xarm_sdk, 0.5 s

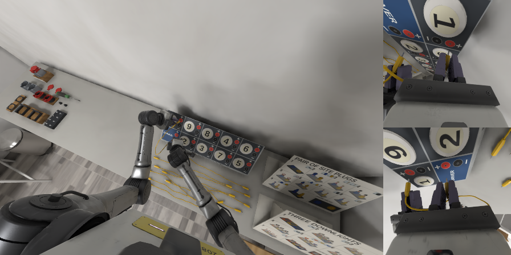R 373 180 159, 56 40 -73, -79 0 -61, 11. L 471 220 207, 44 -48 -76, 83 -11 55, 11. Base. Head 20 69. Camera 212 19 912, 34 12 -93, 34 -94 0
right.set_servo_cartesian([372.8, 179.9, 158.6, -140.0, 18.4, -75.2])
right.set_gripper_position(95)
left.set_servo_cartesian([471.4, 220.2, 207.4, 144.3, 20.8, 68.4])
left.set_gripper_position(98)
base.move(0.0, 0.0, 0.0)
head.move(20.1, 68.9)

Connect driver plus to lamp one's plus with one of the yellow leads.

right.set_servo_cartesian([396.5, 186.7, 127.2, -138.1, 21.3, -73.8])
right.set_gripper_position(3)
left.set_servo_cartesian([479.5, 219.9, 196.7, 143.9, 21.0, 68.3])
left.set_gripper_position(0)
head.move(20.2, 68.8)
